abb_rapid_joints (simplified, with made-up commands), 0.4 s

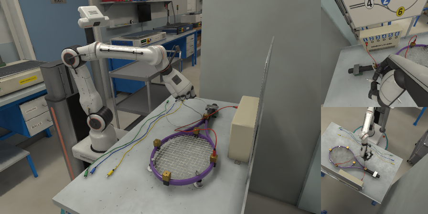R joints -16 -18 113 -3 65 33, 485 239 173, -11 66 -74, 85 -32 -41, 0, tips 25 52 154, 27 77 156, 9 64 89, -14 61 79, -31 60 72. Torso joints 288. Base. Camera 870 -755 619, -43 79 -44, 89 46 -5
MoveAbsJ [-16.3,-17.7,112.6,-3.0,64.5,33.0], v10, fine, tool0;
g_MoveTo 0.0;
Set_thumb [25.0,52.2,154.3];
Set_index [27.4,77.2,156.3];
Set_middle [9.1,64.0,89.2];
Set_ring [-14.0,60.6,79.1];
Set_little [-31.2,59.7,72.0];
Set_torso [288.4];
Set_base [0.0,0.0,0.0];

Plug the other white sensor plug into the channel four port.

MoveAbsJ [-13.1,-14.6,105.0,-11.5,73.8,46.8], v150, fine, tool0;
Set_thumb [26.3,63.7,148.7];
Set_index [28.8,66.3,150.3];
Set_middle [9.1,63.9,89.3];
Set_ring [-14.2,60.6,79.1];
Set_little [-30.4,59.3,72.4];
Set_base [0.1,0.0,0.0];
